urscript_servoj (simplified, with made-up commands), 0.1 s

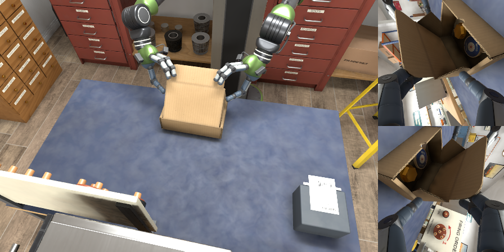R joints 13 -10 99 25 -65 -79, 525 -159 146, 60 73 -32, -3 43 90, 71, tips 0 -45 146, 12 44 146, -12 43 147. L joints -13 -14 103 7 -55 -42, 513 42 148, 69 -64 -32, -3 42 -91, 72, tips 0 45 146, 12 -45 147, -12 -43 146. Torso joints 782. Base. Camera 1080 101 764, -53 -18 -83, -27 96 -4
right: servoj([0.2279, -0.1723, 1.7233, 0.4397, -1.1337, -1.3871])
right: rq_move(111)
right: set_thumb([0.000, -0.045, 0.146])
right: set_index([0.012, 0.044, 0.146])
right: set_middle([-0.012, 0.043, 0.147])
left: servoj([-0.2301, -0.2492, 1.7941, 0.1203, -0.9617, -0.7314])
left: rq_move(110)
left: set_thumb([0.000, 0.045, 0.146])
left: set_index([0.012, -0.045, 0.147])
left: set_middle([-0.012, -0.043, 0.146])
set_torso([0.782])
set_base([0.000, 0.000, 0.0000])

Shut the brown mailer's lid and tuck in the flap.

right: servoj([0.2039, -0.2322, 1.7507, 0.2933, -1.0865, -1.4073])
right: rq_move(113)
right: set_thumb([0.000, -0.044, 0.146])
right: set_index([0.012, 0.043, 0.146])
right: set_middle([-0.012, 0.042, 0.147])
left: servoj([-0.3022, -0.2923, 1.8002, -0.0474, -0.9903, -0.6701])
left: rq_move(113)
left: set_thumb([0.000, 0.044, 0.145])
left: set_index([0.012, -0.045, 0.146])
set_base([0.000, 0.000, 0.0002])
